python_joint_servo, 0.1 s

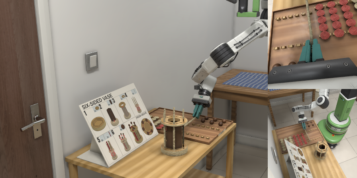R joints -64 70 128 100 -30 -97 35, 660 237 56, 5 73 -69, 100 -6 2, 8. Torso joints 548. Base. Camera -40 2018 774, 50 -82 -28, -86 -51 -3
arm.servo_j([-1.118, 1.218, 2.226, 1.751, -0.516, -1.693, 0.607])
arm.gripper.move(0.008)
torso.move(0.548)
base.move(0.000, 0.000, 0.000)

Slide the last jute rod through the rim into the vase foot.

arm.servo_j([-1.233, 1.298, 2.189, 1.886, -0.592, -1.651, 0.585])
arm.gripper.move(0.006)
torso.move(0.547)
